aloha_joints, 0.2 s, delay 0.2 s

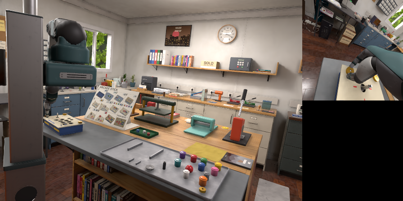R joints -88 74 87 -20 9, 60 611 76, -10 5 -99, 16 99 3, 8, tips 9 30 124, 16 60 125, 7 45 63. Torso joints 860. Base. Camera -138 -836 452, 58 80 -16, 82 -57 9
[-1.538, 1.292, 1.521, -0.354, 0.165, 0.08, 0.009, 0.030, 0.124, 0.016, 0.060, 0.125, 0.007, 0.045, 0.063, 0.860, 0.000, 0.000, 0.000]

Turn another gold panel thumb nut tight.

[-1.530, 1.297, 1.530, -0.385, 0.305, 0.00, 0.024, 0.067, 0.105, 0.023, 0.028, 0.107, 0.007, 0.045, 0.063, 0.860, 0.000, 0.000, 0.000]
